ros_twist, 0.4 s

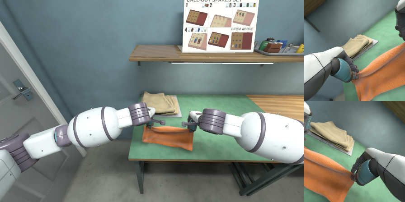R 655 -227 874, 9 -1 -100, 98 -15 9, 0, tips 23 49 152, 30 70 154, 6 69 153. L 691 10 871, 9 -1 -100, -98 16 -9, 0, tips 22 -47 155, 32 -65 156, 6 -62 155. Base. Head 0 37. Camera 223 0 1403, 80 0 -60, 0 -100 0

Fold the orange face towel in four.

right_twist: {linear: {x: -0.071, y: 0.016, z: 0.046}, angular: {x: -0.02, y: -0.11, z: 0.07}}
right_gripper: {position: 0.000}
right_thumb: {thumb_x: 0.000, thumb_y: 0.000, thumb_z: 0.000}
right_index: {index_x: 0.000, index_y: 0.000, index_z: 0.000}
right_middle: {middle_x: 0.000, middle_y: 0.000, middle_z: 0.000}
left_twist: {linear: {x: -0.070, y: 0.019, z: 0.046}, angular: {x: -0.03, y: -0.11, z: 0.00}}
left_gripper: {position: 0.000}
left_thumb: {thumb_x: 0.000, thumb_y: 0.000, thumb_z: 0.000}
left_index: {index_x: 0.000, index_y: 0.000, index_z: 0.000}
left_middle: {middle_x: 0.000, middle_y: 0.000, middle_z: 0.000}
cmd_vel: {linear: {x: 0.000, y: 0.000}, angular: {z: 0.000}}
head: {pan: 0.00, tilt: 0.00}
